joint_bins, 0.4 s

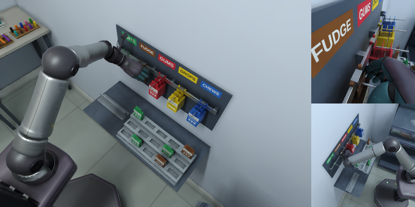R joints 11 45 20 83 106 -62 -19, 681 -122 315, 54 -14 -83, -25 -97 1, 68, tips 15 5 124, 21 88 126, 4 88 126, -13 88 122, -28 90 109. Torso joints 792. Base. Camera 6 -471 1144, 52 20 -83, 42 -91 4

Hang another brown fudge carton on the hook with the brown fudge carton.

129 121 130 134 133 124 126 180 128 128 128 128 128 128 128 128 128 128 128 128 128 129 128 128 128 128 128
